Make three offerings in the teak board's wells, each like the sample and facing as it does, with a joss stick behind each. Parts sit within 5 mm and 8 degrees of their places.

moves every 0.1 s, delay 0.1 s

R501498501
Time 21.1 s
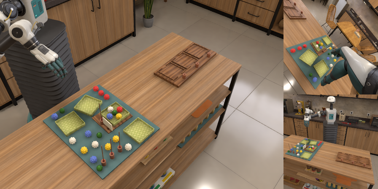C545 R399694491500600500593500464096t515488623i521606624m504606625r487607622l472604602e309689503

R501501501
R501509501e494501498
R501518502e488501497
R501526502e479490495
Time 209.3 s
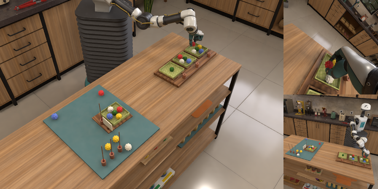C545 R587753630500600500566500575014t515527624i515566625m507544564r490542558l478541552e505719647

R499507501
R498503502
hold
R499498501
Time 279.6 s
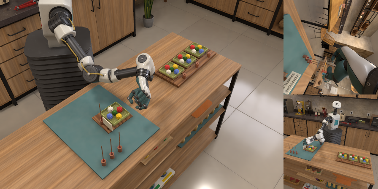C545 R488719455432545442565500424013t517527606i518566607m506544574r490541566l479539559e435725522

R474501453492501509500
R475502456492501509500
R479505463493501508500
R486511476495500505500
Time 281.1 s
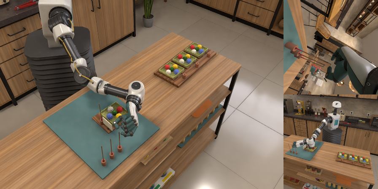C545 R474726427424521439563500422013t517527606i518566607m506544574r490541566l479539559e427722514

hold
R498497501
hold
R498499501t500505500i500495500
R498507501
R497515501
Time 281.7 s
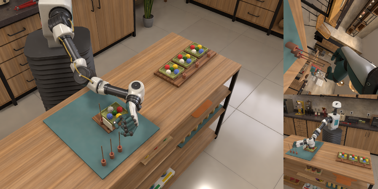C545 R474726427424521439562500422011t517528607i518565607m506544574r490541566l479539559e426722514

R498516501i500495500
R498510501t500501500
R498503501t500502500i500495500
Rt500503500i500495500
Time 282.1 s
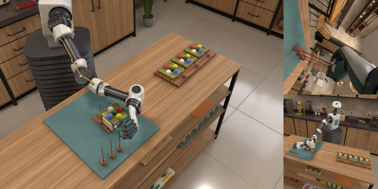C545 R473733427424521439562500422004t517532607i518559608m506544574r490541566l479539559e427724516

Rt500504500i500495500
Ri500495500
Rt500503500i500496500
Rt500503500
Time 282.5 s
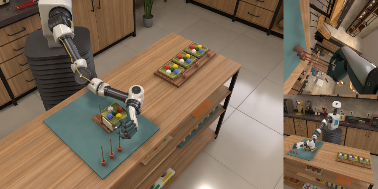C545 R473733427424521439562500422000t517536607i519554608m506544574r490541566l479539559e427724516

Rt500503500
Rt500500499i500498499
Rt501502497i501496497m500500499r500500498l500500499
Rt501503497i501495497m500500497r500500497l501500497
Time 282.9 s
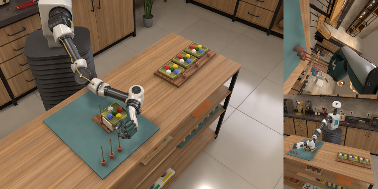C545 R473733427424521439563500422000t517538607i519552609m506544574r490541566l479539559e427724516

Rt501504498
R498492502m500500497r500500497l501501497
R498485502m500500497r500500497
R498475501m500500497l500500498
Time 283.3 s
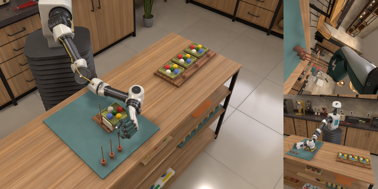C545 R473732427424521439563500422000t518537607i519551608m507544571r490540563l479539556e426724516

R500469502500499500500m500500497r500500497l500500498
R508466510500495499500
R518468519500491500500t500505497m500500497l500501498
R528476528500486500500r499501498
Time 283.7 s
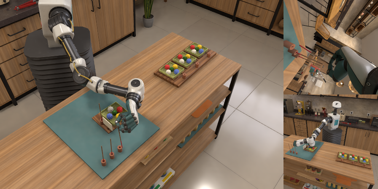C545 R475722428426521437565500424000t518537607i519551608m507544567r491540559l479540554e425721513

R535486534500482500500
R538492538500480500500
R536492537500481500500
R535492538500481500500
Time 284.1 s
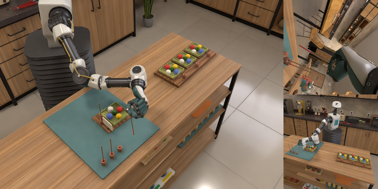C545 R490715441443521421581500441000t518537607i519551608m507544565r490541558l479541552e425723514

R534492538500480500500
R534493539500480500500
R532493539500480499500
R531494540500480499500
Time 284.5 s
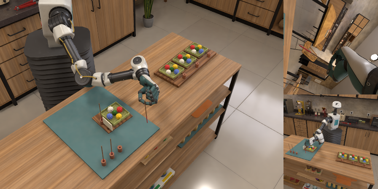C545 R506713456467521408594500466000t518537607i519551608m507544565r490541558l479541552e426728518

R531494541500480500500
R530495540500481500500
R529495541500480500500
R527497541500480500500
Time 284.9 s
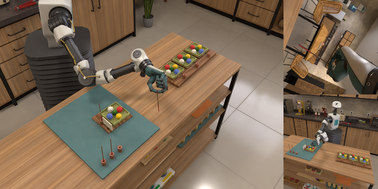C545 R520711472494521402600500494000t518537607i519551608m507544565r490541558l479541552e429733524

R527497542500480500500
R526498542500481500500
R525498543500480499500
R524499544500480499500
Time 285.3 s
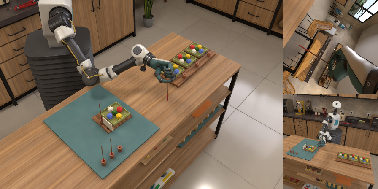C545 R533711489521521404598500522000t518537607i519551608m507544565r490541558l479541552e432737531

R523499544500480500500
R523500544501480500500
R523500545501480500500
R521502545500480500500
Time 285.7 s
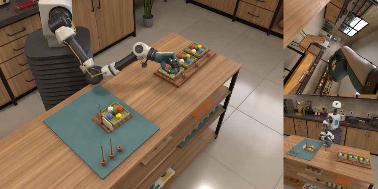C545 R545711508547521414588500548000t518537607i519551608m507544565r490541558l479541552e435740539

R521502546500479500500
R519502546500480500500
R518502546500480500500
R518503547500480500500
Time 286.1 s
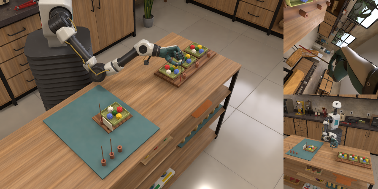C545 R555713527569521431571500571000t518537607i519551608m507544565r490541558l479541552e439742546

R517504547500480500500
R515504544500482500500
R513504539500484500500
R509506530501487500500
